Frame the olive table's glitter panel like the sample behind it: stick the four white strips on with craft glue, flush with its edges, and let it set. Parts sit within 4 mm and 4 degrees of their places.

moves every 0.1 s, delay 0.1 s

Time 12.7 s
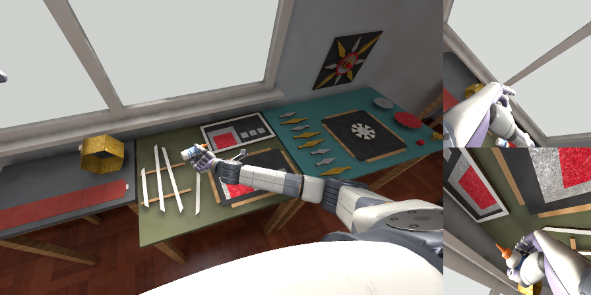C552 R473653367434489574483599500029t515522624i520567625m503567626r487568621l472562609e580617299 L410539316565519574575472441072t515512623i515394624m506456574r490460566l479461559e360568207

R503504498473510520500
R503504498473510520500
R502503498472510521500
R502504498472511520500
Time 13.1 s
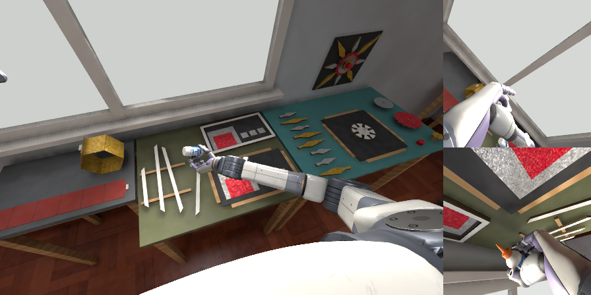C552 R474655367446502584456584469029t515522624i520567625m503567626r487568621l472562609e581616299 L410539316565519574575472441072t515512623i515394624m506456574r490460566l479461559e360568207

R503505498473511520500
R503508499473510520500
R503510499474510520500e504496501
R503511500476509518500e503496503
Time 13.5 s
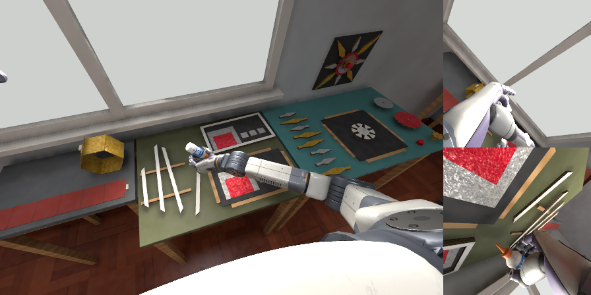C552 R476659366455520587431555452029t515522624i520566625m503567626r487568621l472562609e583615300 L410539316565519574575472441072t515512623i515394624m506456574r490460566l479461559e360568207

R503512499479508515500
R502511500484506512500
R501509500489504508500
R501506500494502504500
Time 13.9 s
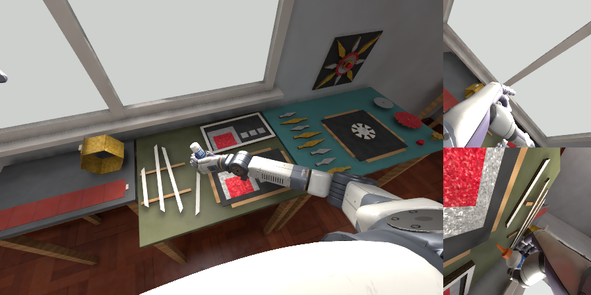C552 R477664366458533585419530449029t515522624i520566625m503567626r487568621l472562609e584613302 L410539316565519574575472441072t515512623i515394624m506456574r490460566l479461559e360568207

hold
hold
R500500500500500500500
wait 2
R502502501
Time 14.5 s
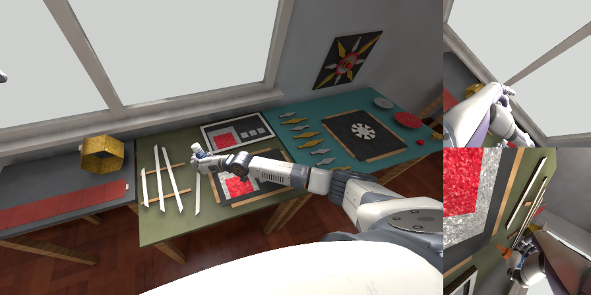C552 R477664366459534584419528449029t515522624i520566625m503567626r487568621l472562609e584612302 L410539316565519574575472441072t515512623i515394624m506456574r490460566l479461559e360568207

R504505502
R505508501
R504508499
R505506490
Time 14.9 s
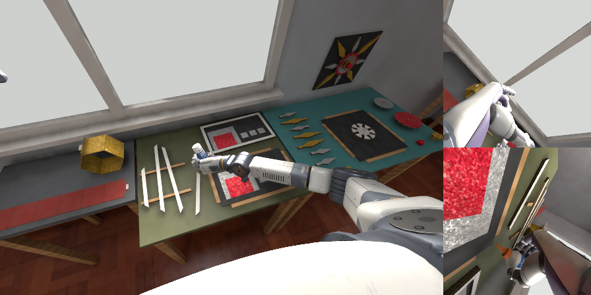C552 R478667366459534584419528449029t515522624i520566625m503567626r487568621l472562609e584611304 L410539316565519574575472441072t515512623i515394624m506456574r490460566l479461559e360568207

R507503480
R510501467
R513500460
R514500456
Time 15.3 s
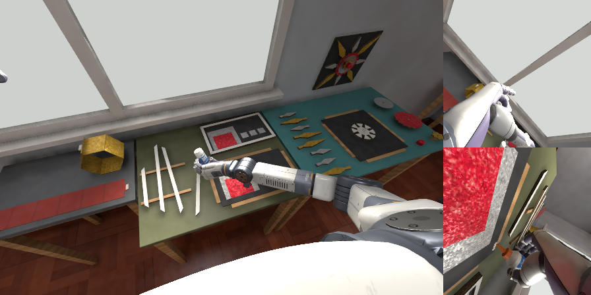C552 R481668358458534584419528449029t515522624i520566625m503567626r487568621l472562609e589616293 L410539316565519574575472441072t515512623i515394624m506456574r490460566l479461559e360568207

R515500456
R514500456e517510453
R514499457e516507454
R513499456e515505456
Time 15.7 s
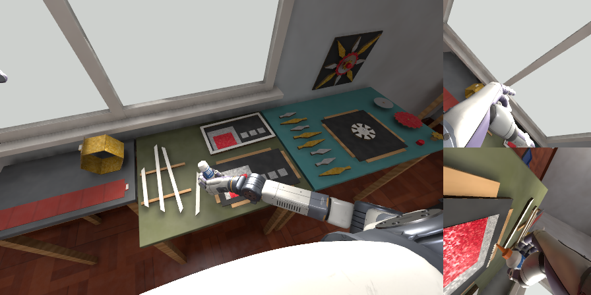C552 R487668341459534584419528449029t515522624i520566625m503567626r487568621l472562609e596620275 L410539316565519574575472441072t515512623i515394624m506456574r490460566l479461559e360569207

R514500458e515501459
R512500465
R511500474
R514500487
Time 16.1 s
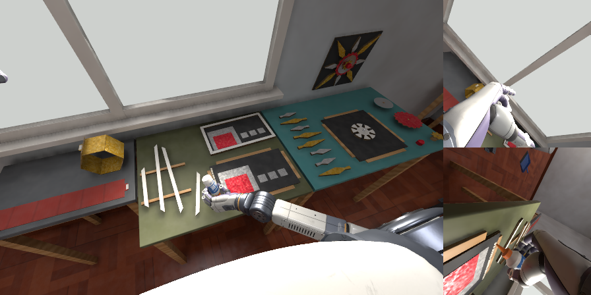C551 R491668326459534584419528449029t515522624i520566625m503567626r487568621l472562609e601620262 L410539316565519574575472441072t515512623i515394624m506456574r490460566l479461559e360569207

R521500498
R530500508
R538500512
R543500514
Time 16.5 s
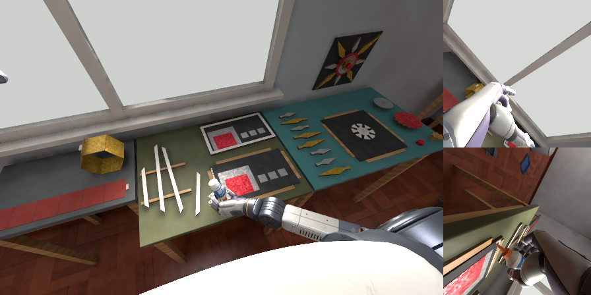C551 R500668325459534584419528449029t515522624i520566625m503567626r487568621l472562609e609612265 L410539316565519574575472441072t515512623i515394624m506456574r490460566l479461559e360569207

R545500515
R544500515
R544500514
R544500514
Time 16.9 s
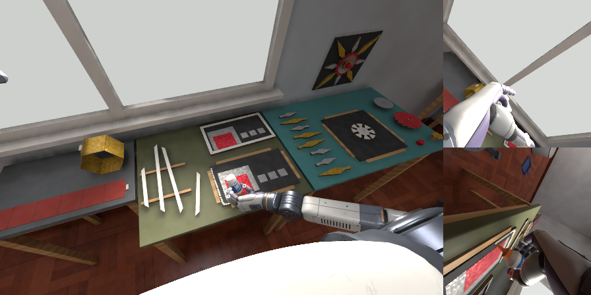C552 R517668331458534584419528449029t515522624i520566625m503567626r487568621l472562609e619597274 L410539316565519574575472441072t515512623i515394624m506456574r490460566l479461559e360569207

R545500515
R545500515
R544500514
R543500514e507474510
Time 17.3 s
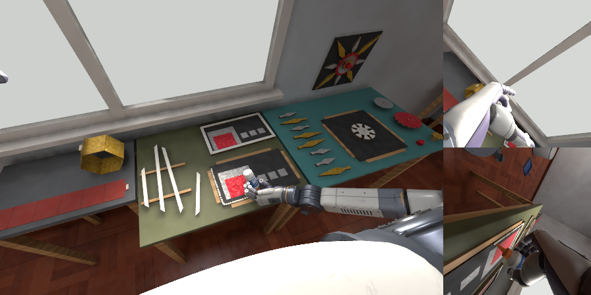C552 R534668336458534584419528449029t515522624i520566625m503567626r487568621l472562609e624583280 L410539316565519574575472441072t515512623i515394624m506456574r490460566l479461559e360569207

R544500514e505477509
R544500515
R544500514
R544500514
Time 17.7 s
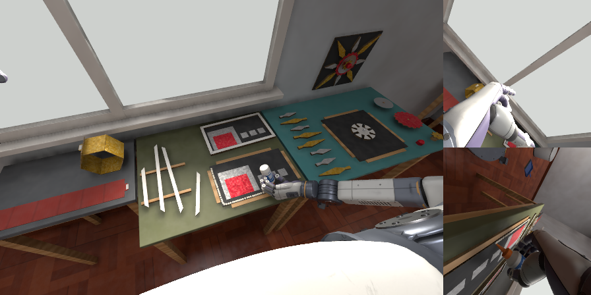C552 R551668342458534584419528449029t515522624i520566625m503567626r487568621l472562609e626575283 L410539316565519574575472441072t515512623i515394624m506456574r490460566l479461559e360568207

R545500514
R542500514
R538500512
R528500509
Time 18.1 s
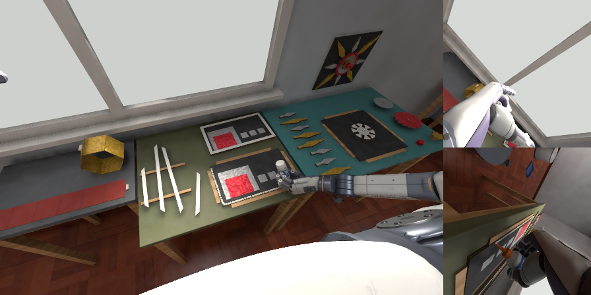C551 R568668347458534584419528449029t515522624i520566625m503567626r487568621l472562609e627572283 L410539316565519574575472441072t515512623i515394624m506456574r490460566l479461559e360569207

R518500506
R508500503
hold
hold
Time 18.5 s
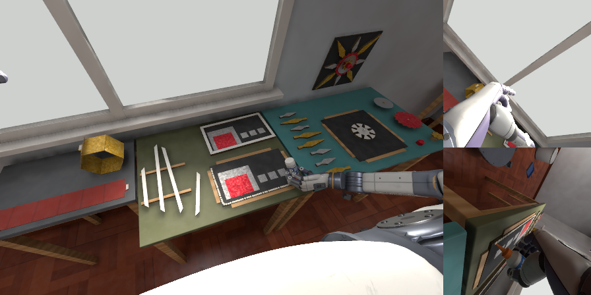C552 R574668349458534584419528449029t515522624i520566625m503567626r487568621l472562609e627572283 L410539316565519574575472441072t515512623i515394624m506456574r490460566l479461559e360569207

R500500502t500529491m501490497
R500501506
R498501515
R494500523
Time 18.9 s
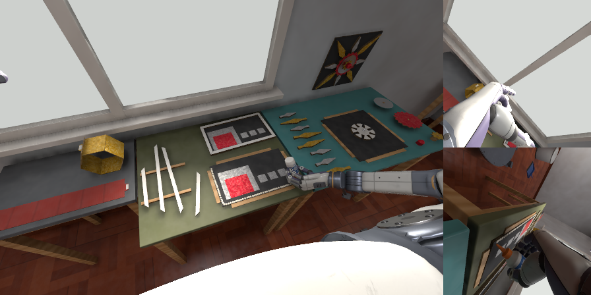C551 R574668351458534584419528449029t514522624i520566625m504567626r487568621l472562609e626573283 L410539316565519574575472441072t515512623i515394624m506456574r490460566l479461559e360569207

R490500533
R487500540
R485500544
R485499545
